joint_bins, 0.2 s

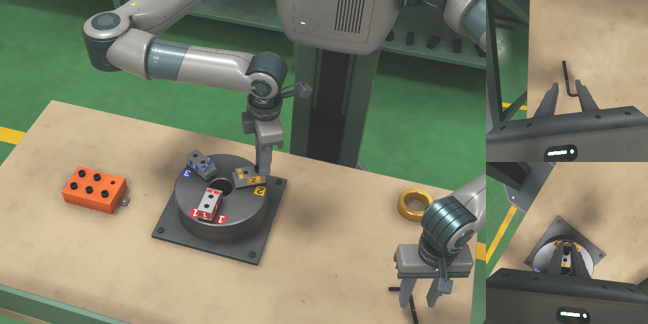R joints 89 26 -87 117 -89 93 -29, 500 -60 130, -1 -1 -100, 87 50 -1, 18. L joints 89 43 -100 84 90 -79 60, 680 315 44, 0 0 -100, 32 -95 0, 44. Torso joints 725. Base. Camera 1361 173 1137, -63 -21 -75, -30 95 -1

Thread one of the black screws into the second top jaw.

128 138 129 129 128 128 119 35 128 128 128 130 128 128 129 87 128 128 129 129
